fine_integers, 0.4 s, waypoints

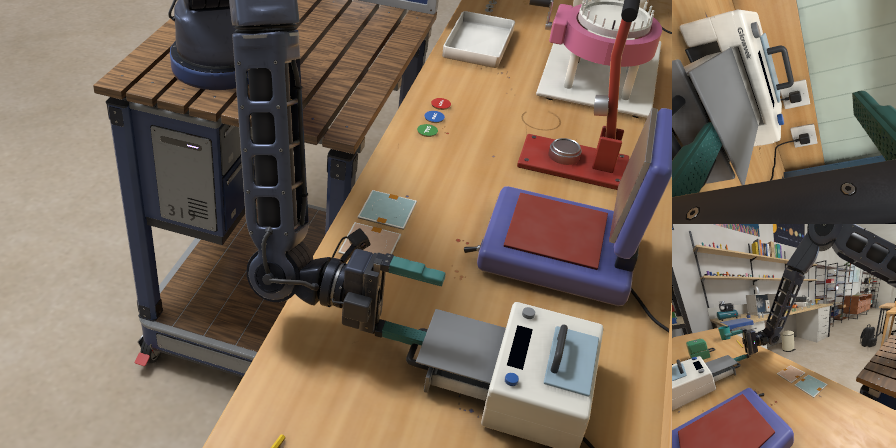R 740 533 105, 0 100 0, 0 0 100, 110. Camera 1588 664 944, -74 -24 -63, -34 94 4
74026,53286,10471,31,-22204,-22203,10998

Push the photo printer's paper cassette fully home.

74111,48905,10516,45,-22200,-22198,10998
